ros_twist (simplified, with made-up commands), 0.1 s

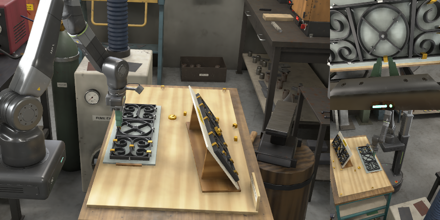R 353 257 55, 3 1 -100, 0 -100 -1, 17. Base. Camera 577 -1251 858, -3 90 -44, 100 4 3

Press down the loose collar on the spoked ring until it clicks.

twist: {linear: {x: 0.000, y: 0.035, z: -0.017}, angular: {x: 0.00, y: 0.00, z: 0.00}}
gripper: {position: 0.017}
cmd_vel: {linear: {x: 0.000, y: 0.000}, angular: {z: 0.00}}
